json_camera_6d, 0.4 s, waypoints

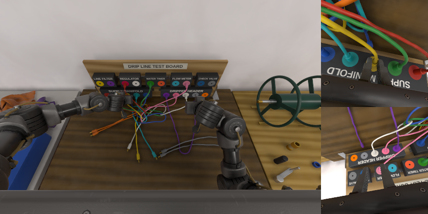R 158 -16 656, -1 -19 98, -100 1 0, 29. L -211 -58 846, 0 -18 98, -100 0 0, 14. Base. Head 0 54. Camera 724, 0 -58 -81
{"right": {"position": [0.158, -0.016, 0.656], "rotation": [0.010, 0.981, 0.193, -1.000, 0.011, -0.004], "gripper": 0.029}, "left": {"position": [-0.211, -0.058, 0.846], "rotation": [0.003, 0.983, 0.182, -1.000, 0.003, -0.001], "gripper": 0.014}, "base": [0.000, 0.000, 0.000], "head": [-0.001, 0.948]}

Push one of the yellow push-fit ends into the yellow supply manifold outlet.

{"right": {"position": [0.128, -0.032, 0.668], "rotation": [0.118, 0.969, 0.219, -0.985, 0.141, -0.095], "gripper": 0.029}, "left": {"position": [-0.211, -0.048, 0.835], "rotation": [-0.001, 0.986, 0.165, -1.000, 0.000, -0.004], "gripper": 0.029}, "base": [0.000, 0.000, -0.001], "head": [-0.001, 0.947]}
